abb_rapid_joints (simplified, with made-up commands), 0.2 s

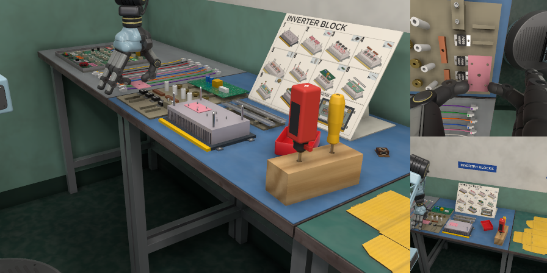R joints 28 35 42 121 -39 37 -134, 601 56 61, 0 0 -100, -100 9 0, 36, tips 0 -31 158, 30 105 172, 0 28 160, -30 105 172. Torso joints 460. Base. Camera -87 -1140 457, 58 71 -40, 78 -63 0
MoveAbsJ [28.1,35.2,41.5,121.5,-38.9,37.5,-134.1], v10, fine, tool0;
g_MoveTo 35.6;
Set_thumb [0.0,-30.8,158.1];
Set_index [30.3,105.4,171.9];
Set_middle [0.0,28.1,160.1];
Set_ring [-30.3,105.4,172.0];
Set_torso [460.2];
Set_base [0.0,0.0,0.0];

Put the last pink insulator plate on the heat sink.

MoveAbsJ [35.3,32.8,44.7,120.9,-35.8,40.6,-141.2], v300, fine, tool0;
g_MoveTo 20.6;
Set_thumb [0.0,-24.7,155.2];
Set_index [30.3,106.4,170.9];
Set_middle [0.0,17.3,155.9];
Set_ring [-30.3,106.4,170.9];
Set_base [-0.1,0.0,0.0];
